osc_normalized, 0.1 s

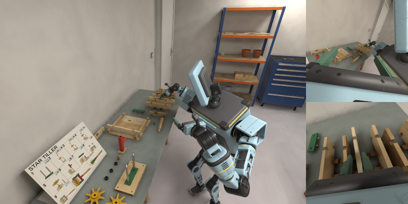R 79 -748 90, 50 -56 -65, -74 -67 0, 29. L 453 69 407, -18 -98 -7, -98 19 -3, 110. Base. Camera 976 642 927, -43 -76 -48, -87 50 -1

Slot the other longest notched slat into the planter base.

[-0.002, -0.005, -0.059, 0.000, 0.000, 0.000, 0.48, 0.000, 0.000, 0.000, 0.000, 0.000, 0.000, -1.00, 0.000, 0.000, 0.000]
